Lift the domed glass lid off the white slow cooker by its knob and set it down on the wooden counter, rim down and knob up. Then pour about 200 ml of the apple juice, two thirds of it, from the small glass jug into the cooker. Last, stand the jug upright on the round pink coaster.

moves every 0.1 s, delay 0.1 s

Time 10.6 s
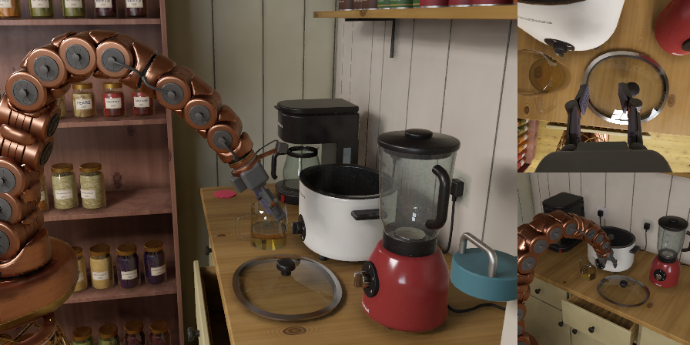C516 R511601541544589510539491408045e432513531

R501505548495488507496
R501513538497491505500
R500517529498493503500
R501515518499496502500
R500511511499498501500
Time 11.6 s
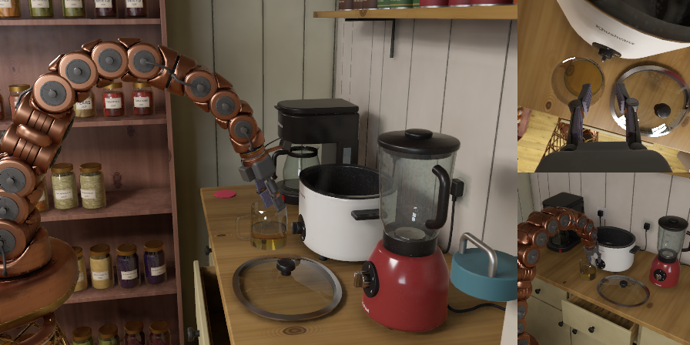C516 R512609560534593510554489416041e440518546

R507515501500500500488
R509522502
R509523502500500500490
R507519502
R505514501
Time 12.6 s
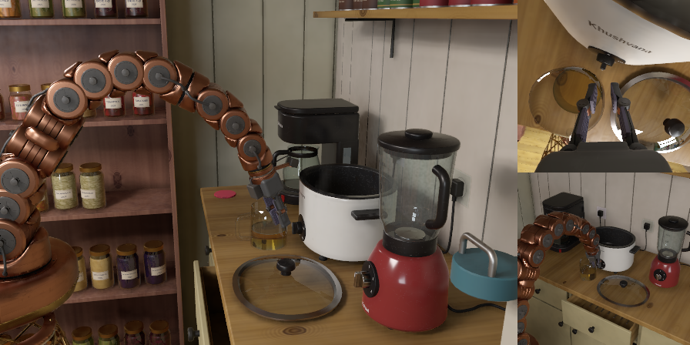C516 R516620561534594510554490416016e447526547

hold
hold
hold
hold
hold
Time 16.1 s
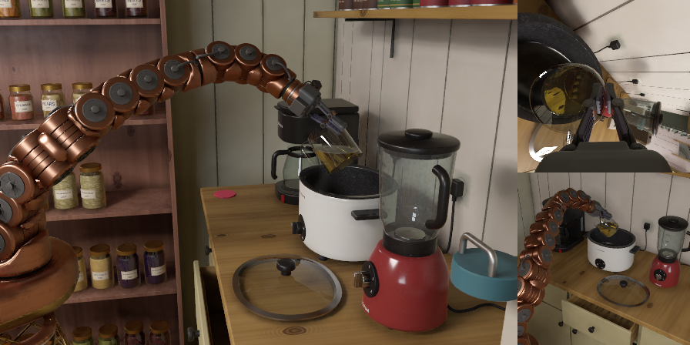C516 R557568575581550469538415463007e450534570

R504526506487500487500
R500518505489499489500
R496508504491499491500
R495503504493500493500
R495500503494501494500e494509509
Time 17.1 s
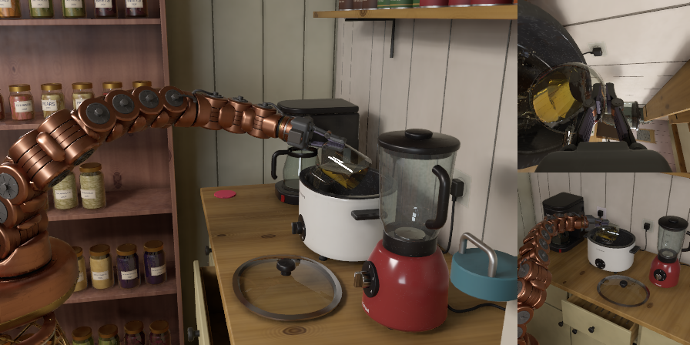C516 R555575579590516461513402488007e444551580

R497499503495500495500e498508506
R496499503495500495500
R496499503495500495500e496508505
R496498504495500495500e497507506
R496496504495500495500e497506506
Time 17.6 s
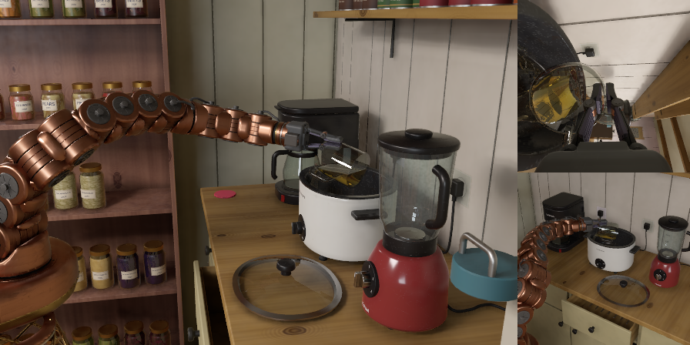C516 R553575580591506460505400496007e442555583

R496494504495500495500e497506505
R497493503496500495500e498504505
R497494502497501496500e498502505
hold
hold
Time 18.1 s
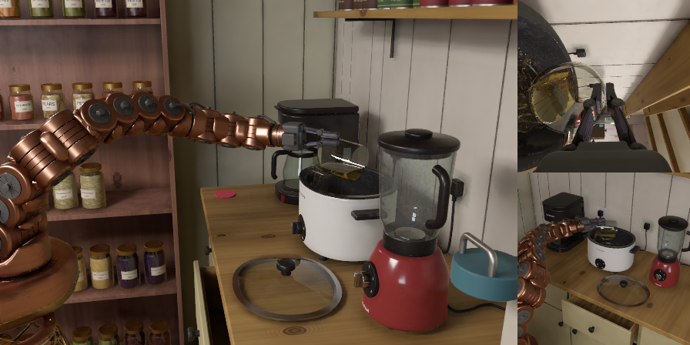C516 R551572582591498459498400502007e441556586

R502502497501500501500
R504505495504500504500e502490501
R507506493508500508500
R508505492511500512500
R509501492513499514500
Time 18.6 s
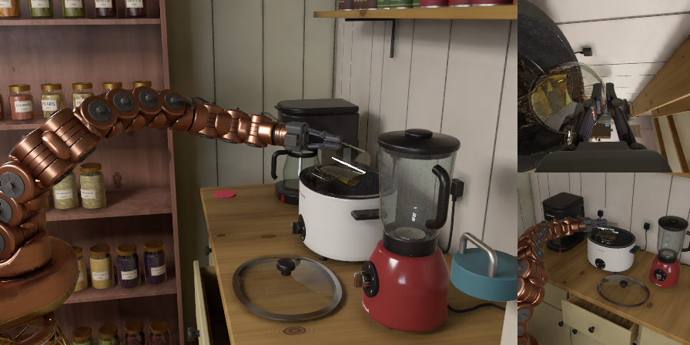C516 R554575579591512460509401491007e443550585

R508498492513500514500
R507494493513500514500
R505488496513500514500
R499473502513500513500
R491462510512500512500
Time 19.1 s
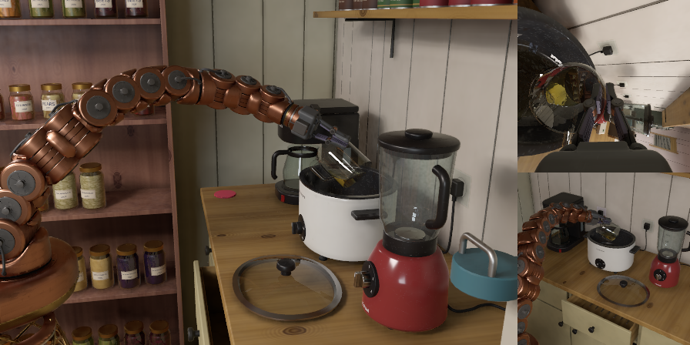C516 R557567577582547468536414465007e449532578

R479465522511499511500
R470475533510499510500
R463488540508500509500
R461496543508501509500
R460501543508501509500
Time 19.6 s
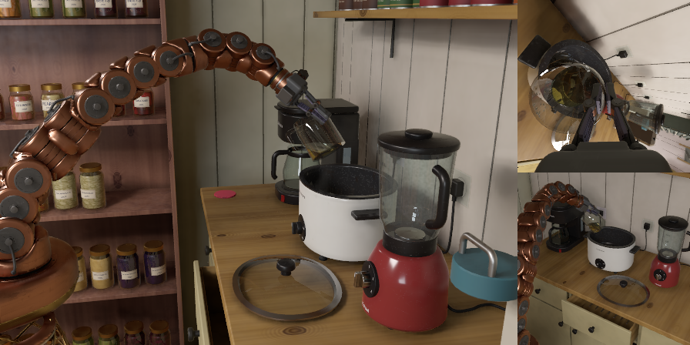C516 R541558594573565478550428452007e441520582

R460503543508500509500
R460503543508500509500
R460504543508501509500
R462507543508500509500
R462512542508500509500
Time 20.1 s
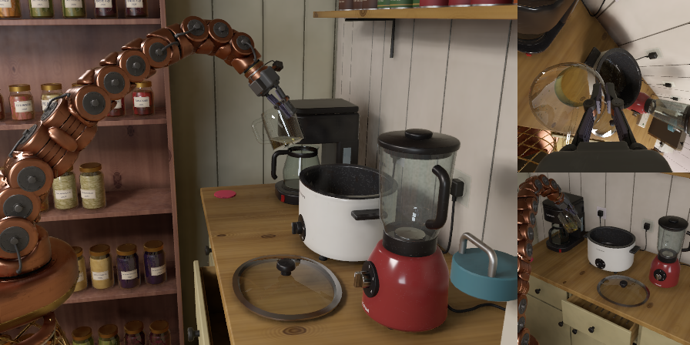C516 R521560616561578489560445443007e433517591

R464519541508500509500
R465525540508501509500
R468531538508501509500
R471535536507500509500
R474539533507500509500
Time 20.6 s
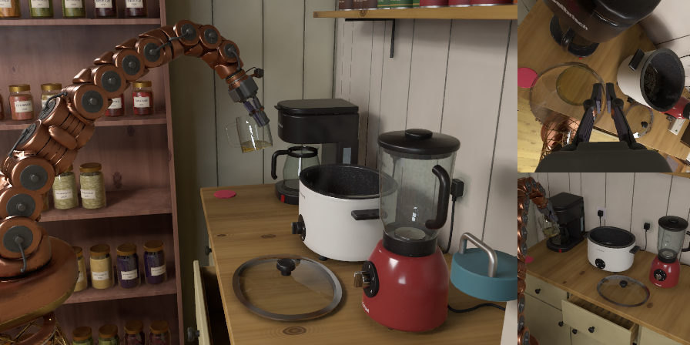C516 R503574637548588501567464436007e427519598

R476543531508500509500
R478545529508500509500
R478545528507500508500
R479546527506500507500
R479543527506500506500
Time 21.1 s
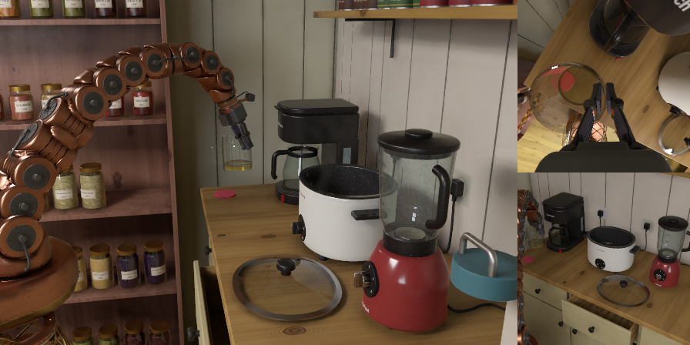C516 R491597653535593513571482432007e427526604

R482537524504500504500
R484531520502500502500
R488521514
R492513509
R496505504
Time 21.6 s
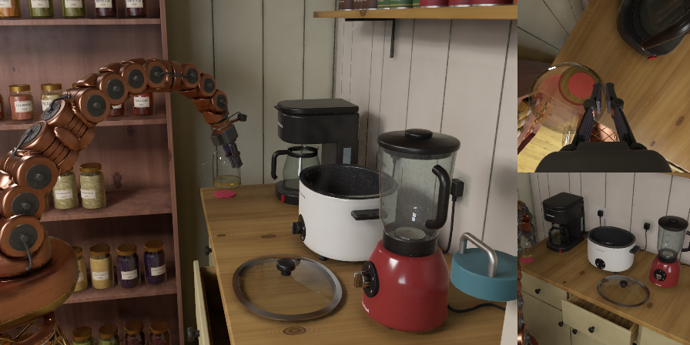C516 R484612663532593516571487431007e426533611

hold
R500499500
R500499500501500501500
hold
hold
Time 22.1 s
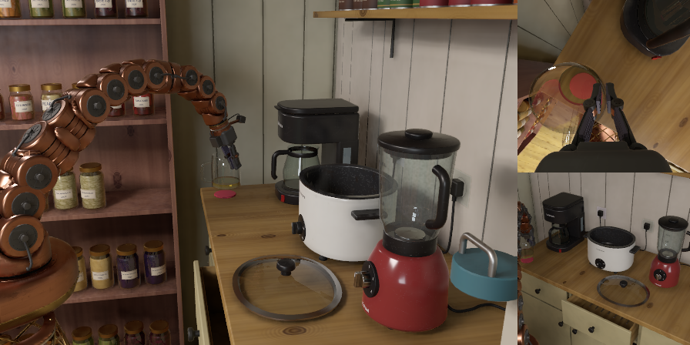C516 R484612663532593517572488431007e426533611

hold
hold
hold
hold
hold
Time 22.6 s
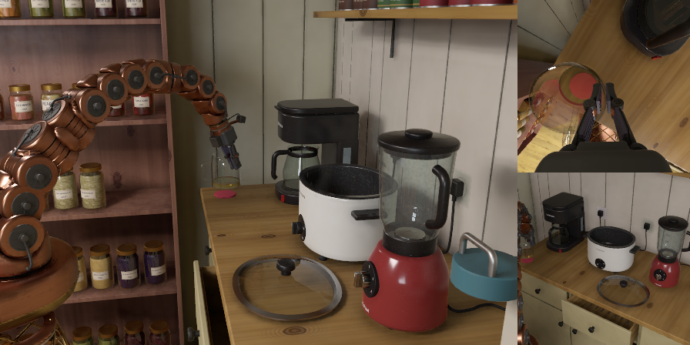C516 R484612663532593517572488431007e426534611

hold
R500499500
hold
hold
hold
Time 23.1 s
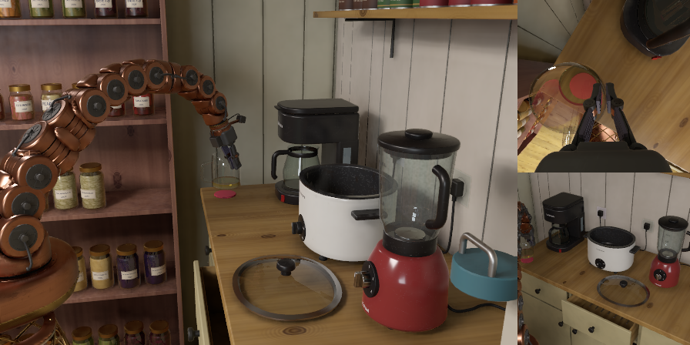C516 R484612663532593517572488431007e426534611

hold
hold
hold
hold
hold
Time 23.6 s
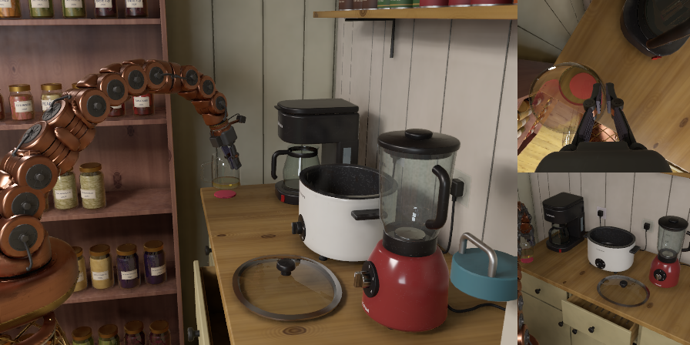C516 R484612663532593517572488431007e426534611

hold
hold
hold
hold
hold
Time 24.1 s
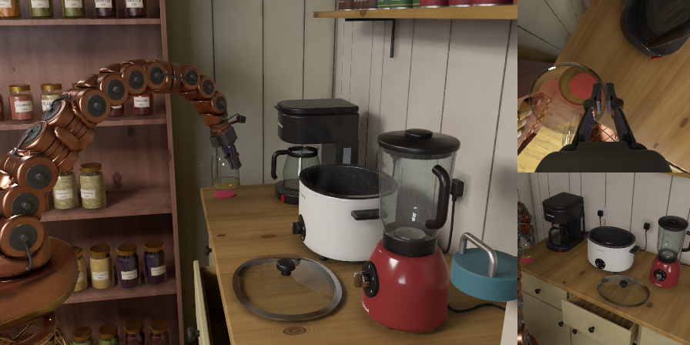C516 R484612663532593517572488431007e426534611

hold
hold
hold
hold
hold
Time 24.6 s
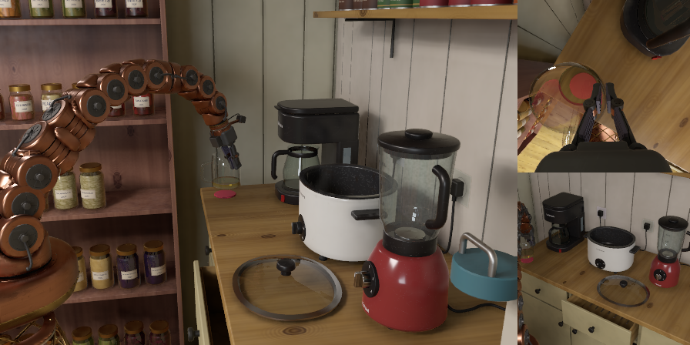C516 R484612663532593517572488431007e426534611

hold
hold
hold
hold
hold
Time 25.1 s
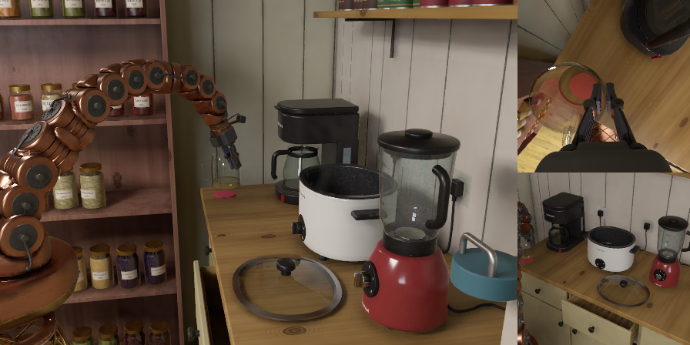C516 R484612663532593517572488431007e426534611

hold
hold
hold
hold
hold
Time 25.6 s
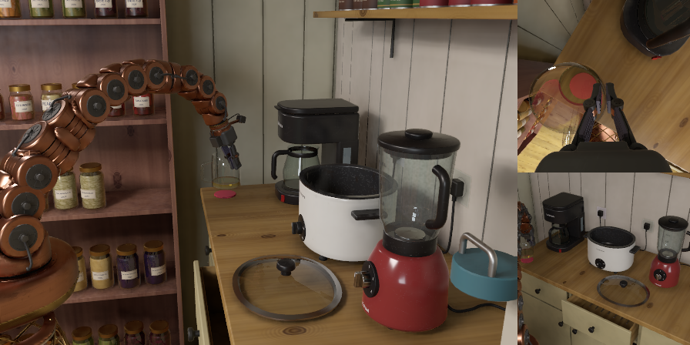C516 R484612663532593517572488431007e426534611

hold
R499504500
R499510499
R499512499
R499511499499500500500
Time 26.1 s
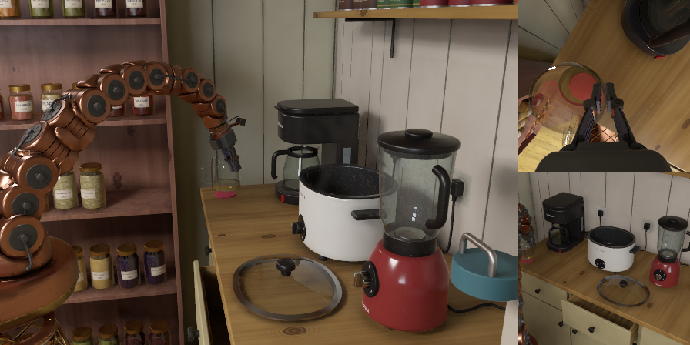C516 R484616663532593517572488431007e426535611

R498509499
R498507499
hold
hold
hold
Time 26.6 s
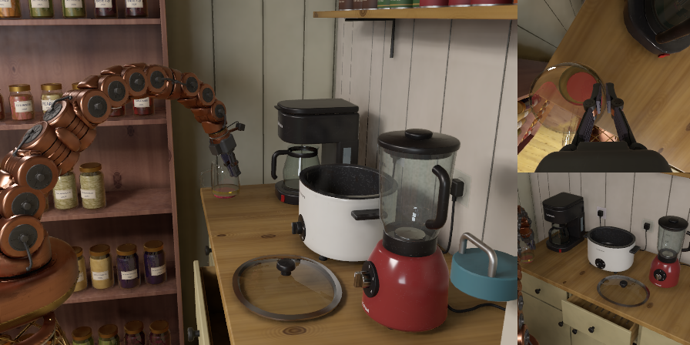C516 R483619663532593516572487431007e426536612

R500500500500500500519
hold
hold
hold
hold
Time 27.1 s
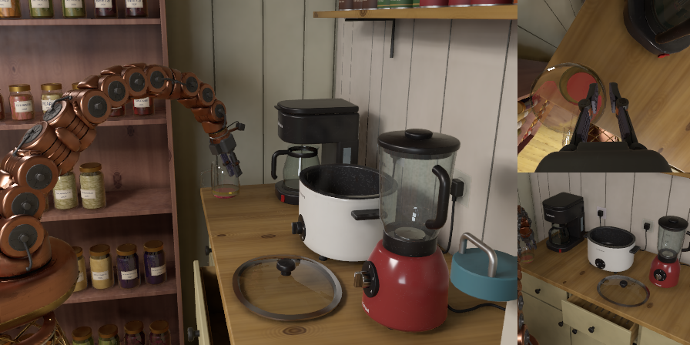C516 R483619663532593516571487431026e426536612

hold
R500499499
R498493498
R494485497500500500506
R489473494
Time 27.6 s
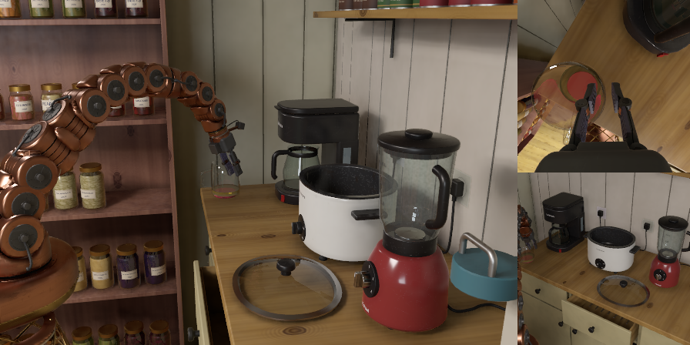C516 R482616662532593516572487431026e425534611

R485464490500500500525
R480464482
R476473477500500500523
R479482478
R485489484
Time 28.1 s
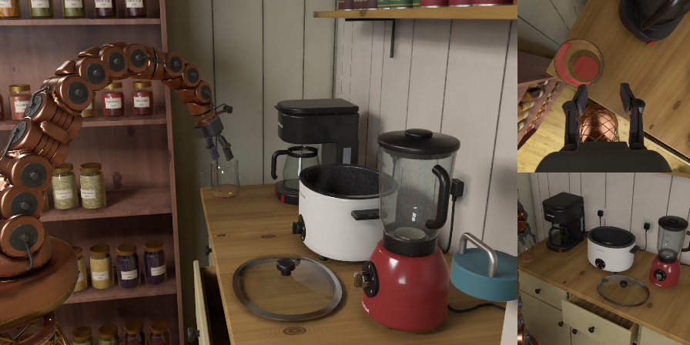C516 R472601653533593517572487431060e414520602

R493494492
hold
hold
hold
hold
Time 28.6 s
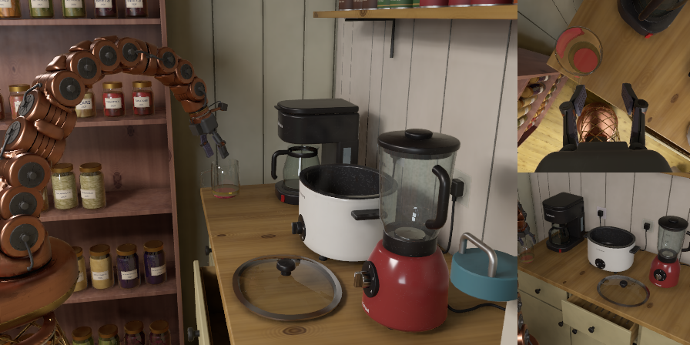C516 R470600652532593516572487431060e412518601

hold
R500500500
hold
hold
hold
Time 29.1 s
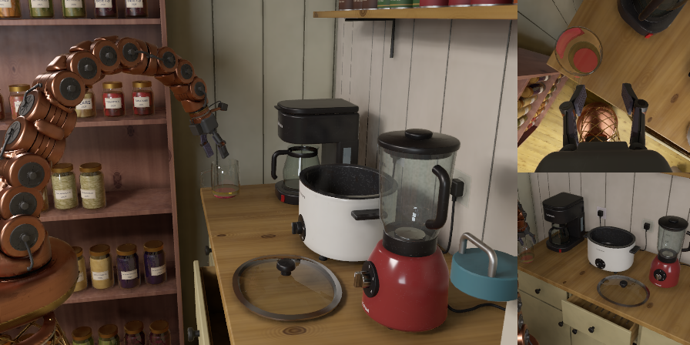C516 R470600652532593516572487431060e412518601

hold
hold
hold
hold
hold
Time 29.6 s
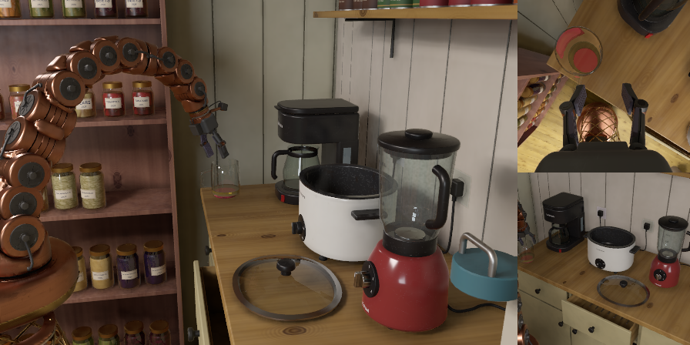C516 R470600652532593516572487431060e412518601

hold
hold
hold
hold
hold
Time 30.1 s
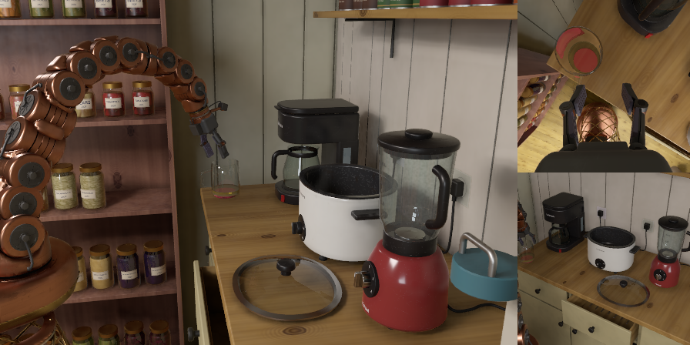C516 R470600652532593516572487431060e412518601

done
